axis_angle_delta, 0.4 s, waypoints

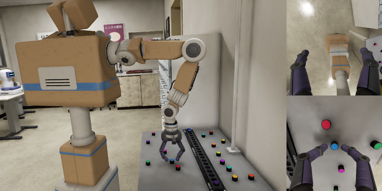R 1 -473 26, 0 0 -100, -26 97 0, 32, tips 0 -24 146, 0 24 146. L 407 48 330, 0 0 -100, 0 -100 0, 126, tips 0 75 146, 0 -74 147. Base. Camera -816 -608 523, 93 29 -22, 29 -96 -6

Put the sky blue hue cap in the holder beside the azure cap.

right position: -0.1 0.1 -0.5; rotation: -0.67 0.74 0.04 0.1; gripper: 3.0; thumb: 0.0 0.2 0.0; index: 0.0 -0.2 0.0
left position: 0.0 0.0 0.0; rotation: 0.43 0.90 -0.05 0.1
base: 0.0 0.0 0.0
